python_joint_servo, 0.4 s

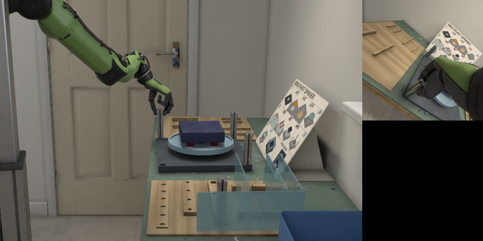R joints 24 40 60 -85 80, 463 -596 138, -3 2 -100, -12 -99 -1, 18, tips 15 28 124, 24 62 125, 6 61 125, -10 44 55. Torso joints 821. Base. Camera -1412 -262 627, 94 -21 -27, -21 -98 1
arm.servo_j([0.417, 0.696, 1.056, -1.484, 1.390])
arm.gripper.move(0.018)
arm.move_thumb(0.015, 0.028, 0.124)
arm.move_index(0.024, 0.062, 0.125)
arm.move_middle(0.006, 0.061, 0.125)
arm.move_ring(-0.010, 0.044, 0.055)
torso.move(0.821)
base.move(0.000, 0.000, 0.000)

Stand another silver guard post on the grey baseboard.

arm.servo_j([0.405, 0.688, 1.035, -1.439, 1.399])
arm.gripper.move(0.003)
arm.move_thumb(0.016, 0.050, 0.117)
arm.move_index(0.023, 0.054, 0.123)
arm.move_middle(0.005, 0.048, 0.118)
